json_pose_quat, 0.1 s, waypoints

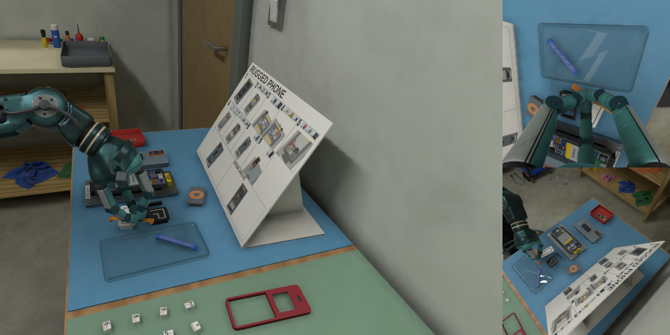R 425 -145 51, 21 -19 -96, -72 64 -28, 0, tips 0 -7 153, 7 4 153, -7 4 153. Base. Camera 192 -693 498, 61 62 -49, 75 -66 9
{"arm": {"position": [0.425, -0.145, 0.051], "rotation": [0.056, -0.407, 0.903, -0.130], "gripper": 0.000, "thumb": [0.000, -0.007, 0.153], "index": [0.007, 0.004, 0.153], "middle": [-0.007, 0.004, 0.153]}, "base": [0.000, 0.000, 0.000]}

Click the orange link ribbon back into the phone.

{"arm": {"position": [0.451, -0.077, 0.062], "rotation": [0.070, -0.490, 0.861, -0.122], "thumb": [0.000, -0.003, 0.151], "index": [0.002, 0.001, 0.150], "middle": [-0.002, 0.001, 0.150]}}
